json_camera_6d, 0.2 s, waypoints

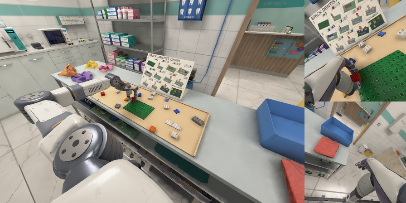R 537 339 -85, 0 78 63, 78 -39 48, 96, tips 15 -12 123, 21 106 124, 4 106 125, -13 107 122, -28 104 102. L -144 -21 782, 11 81 58, -52 55 -66, 25, tips 15 -27 124, 23 -67 125, 6 -68 125, -10 -43 56, -22 -42 51. Base. Head 52 39. Camera 517, 0 -78 -63
{"right": {"position": [0.537, 0.339, -0.085], "rotation": [-0.621, -0.494, 0.608, 0.784, -0.392, 0.482], "gripper": 0.096, "thumb": [0.015, -0.012, 0.123], "index": [0.021, 0.106, 0.124], "middle": [0.004, 0.106, 0.125], "ring": [-0.013, 0.107, 0.122], "little": [-0.028, 0.104, 0.102]}, "left": {"position": [-0.144, -0.021, 0.782], "rotation": [0.848, 0.232, -0.477, -0.519, 0.546, -0.658], "gripper": 0.025, "thumb": [0.015, -0.027, 0.124], "index": [0.023, -0.067, 0.125], "middle": [0.006, -0.068, 0.125], "ring": [-0.010, -0.043, 0.056], "little": [-0.022, -0.042, 0.051]}, "base": [0.000, 0.000, 0.000], "head": [0.901, 0.682]}

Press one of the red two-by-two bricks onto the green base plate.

{"right": {"position": [0.537, 0.338, -0.085], "rotation": [-0.621, -0.494, 0.608, 0.784, -0.392, 0.482], "gripper": 0.096, "thumb": [0.015, -0.012, 0.123], "index": [0.021, 0.106, 0.124], "middle": [0.004, 0.106, 0.125], "ring": [-0.013, 0.107, 0.122], "little": [-0.028, 0.104, 0.102]}, "left": {"position": [-0.142, -0.019, 0.781], "rotation": [0.821, 0.259, -0.509, -0.561, 0.528, -0.637], "gripper": 0.010, "thumb": [0.019, -0.062, 0.109], "index": [0.021, -0.048, 0.119], "middle": [0.006, -0.052, 0.119], "ring": [-0.010, -0.043, 0.055], "little": [-0.022, -0.042, 0.051]}, "base": [0.000, 0.000, 0.000], "head": [0.901, 0.682]}
